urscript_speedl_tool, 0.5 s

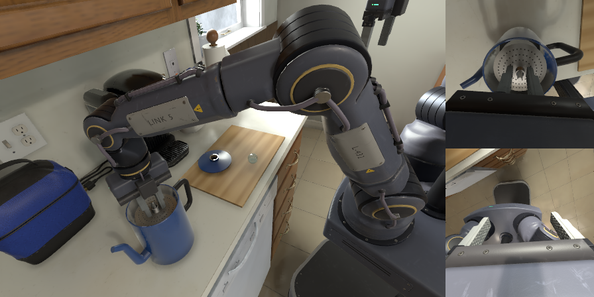R 401 204 663, 0 100 0, 78 0 63, 110. L -202 399 314, 0 100 0, 78 0 63, 24. Base. Camera 549, -7 62 78, 99 11 0

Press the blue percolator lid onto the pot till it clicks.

speedl(in_tool([0.000, 0.000, 0.000, 0.00, 0.00, 0.00]), a=5) # right
rq_move(0) # right
speedl(in_tool([0.045, 0.077, -0.110, -0.01, -0.01, 0.01]), a=5) # left
rq_move(130) # left
set_base([0.000, 0.000, 0.000])
